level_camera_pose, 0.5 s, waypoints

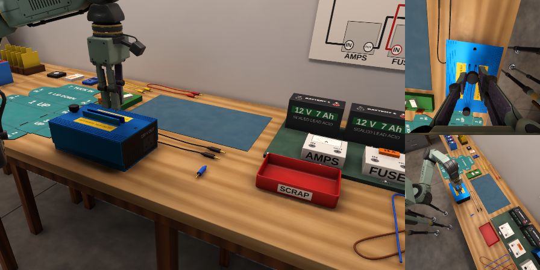R -203 260 690, 0 100 0, -33 0 -94, 24. Base. Camera 1209, 1 45 89, 100 -3 0
R449565423500600500467500406024 B500500500

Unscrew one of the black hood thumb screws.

R449565423500600500456500410000
